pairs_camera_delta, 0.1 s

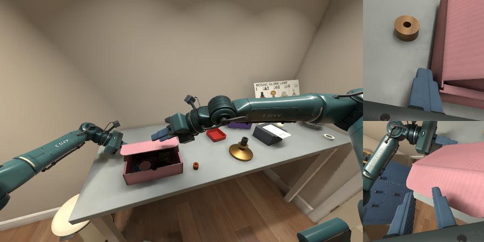R -73 54 392, -83 38 41, 51 19 84, 26. L -242 144 610, 72 48 51, 24 51 -82, 0. Base. Head -14 31. Camera 479, 0 -86 -52

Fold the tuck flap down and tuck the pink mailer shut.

R: position x=-27 y=+0 z=-7 rotation rx=+5.0 ry=+4.7 rz=-5.9 | L: position x=+0 y=+0 z=+0
